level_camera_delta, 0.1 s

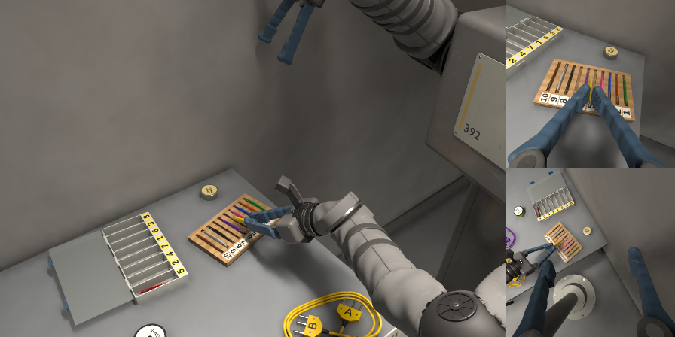R 49 408 972, -47 87 -18, -28 5 96, 124. L 0 709 732, -66 53 52, 61 -1 79, 3. Camera 766, 0 61 79, 100 0 0

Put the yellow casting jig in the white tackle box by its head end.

L474472485503480495497
